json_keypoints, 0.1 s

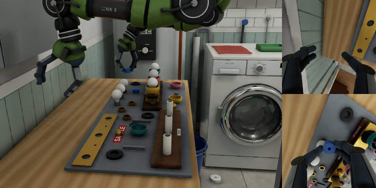R 618 -381 130, 1 0 -100, -85 -53 0, 23, tips 0 -21 145, 12 19 147, -12 19 146. L 726 221 225, 48 0 -88, -88 0 -48, 66, tips 0 42 146, 12 -41 147, -12 -41 147. Base. Camera 373 971 470, 12 -94 -33, -99 -13 -1
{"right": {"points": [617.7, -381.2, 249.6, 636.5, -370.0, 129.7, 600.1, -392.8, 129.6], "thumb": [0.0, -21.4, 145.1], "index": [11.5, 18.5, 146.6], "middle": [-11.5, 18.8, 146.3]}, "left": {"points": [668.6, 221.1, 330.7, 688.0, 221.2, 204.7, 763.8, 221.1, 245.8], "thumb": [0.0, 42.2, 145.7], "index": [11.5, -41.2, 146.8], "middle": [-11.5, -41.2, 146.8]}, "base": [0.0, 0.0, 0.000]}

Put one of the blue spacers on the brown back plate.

{"right": {"points": [605.1, -324.3, 266.6, 617.2, -316.5, 146.7, 593.9, -332.5, 146.6], "thumb": [0.0, -11.5, 142.0], "index": [11.5, 10.7, 144.2], "middle": [-11.5, 11.3, 144.2]}, "left": {"points": [668.7, 221.3, 330.6, 687.8, 221.3, 204.3, 764.4, 221.2, 246.0], "thumb": [0.0, 43.1, 145.7], "index": [11.5, -42.0, 146.4], "middle": [-11.5, -42.0, 146.4]}, "base": [-0.1, -0.1, 0.000]}
